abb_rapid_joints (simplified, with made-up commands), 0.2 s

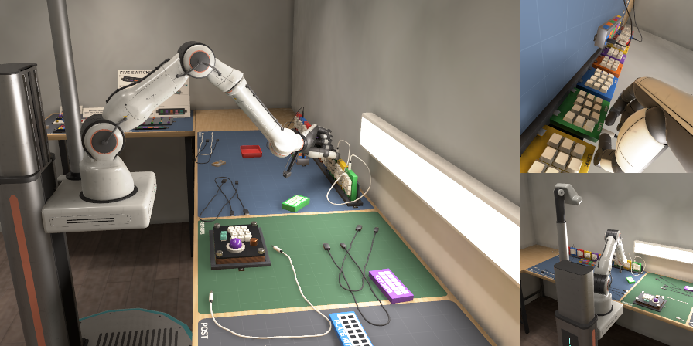R joints -14 48 93 -23 -50 -44, 865 279 113, 96 0 -28, 1 100 2, 7, tips 24 47 154, 25 88 157, 9 62 102, -14 58 89, -31 57 80. Torso joints 498. Base. Camera 350 -1356 659, 12 93 -35, 99 -13 1
MoveAbsJ [-14.3,47.5,92.5,-22.5,-49.6,-43.5], v10, fine, tool0;
g_MoveTo 6.6;
Set_thumb [23.9,47.1,154.5];
Set_index [24.7,88.3,157.1];
Set_middle [8.9,61.7,101.6];
Set_ring [-14.1,58.1,89.2];
Set_little [-31.2,56.9,79.6];
Set_torso [498.3];
Set_base [0.0,0.0,0.0];

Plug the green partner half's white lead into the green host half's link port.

MoveAbsJ [-14.3,47.6,92.5,-22.5,-49.6,-43.6], v10, fine, tool0;
g_MoveTo 1.0;
Set_thumb [24.9,52.1,153.5];
Set_index [25.7,84.3,155.1];
Set_middle [8.8,62.2,105.1];
Set_ring [-14.1,57.3,93.4];
Set_little [-30.2,55.9,83.6];
Set_base [0.0,0.2,0.0];
